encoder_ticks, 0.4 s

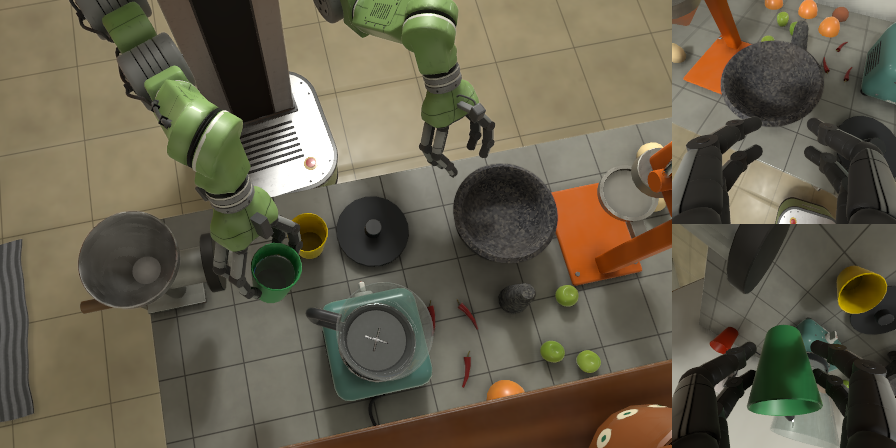R joints -14 18 64 53 125 136 18, 654 -74 1196, 48 4 -88, -48 85 -22, 59, tips 18 -38 147, 18 38 146, -18 40 147, -18 -39 147. L joints 14 -18 56 95 141 117 -130, 551 311 1090, 60 14 -79, 23 -97 0, 50, tips 18 33 147, 18 -33 147, -18 -33 147, -18 33 146. Torso joints 788. Camera 853 -33 2043, -26 9 -96, 33 94 0
1889,2256,2773,2653,3466,3593,2256,59,18,-38,147,18,38,146,-18,40,147,-18,-39,147,2205,1844,2690,3129,3653,3382,573,50,18,33,147,18,-33,147,-18,-33,147,-18,33,146,788

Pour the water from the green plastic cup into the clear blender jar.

1924,2468,2679,2507,3501,3530,2144,59,18,-38,147,18,37,146,-18,28,146,-18,-28,145,2205,1842,2690,3130,3653,3383,573,50,18,33,147,18,-33,147,-18,-33,147,-18,33,146,788
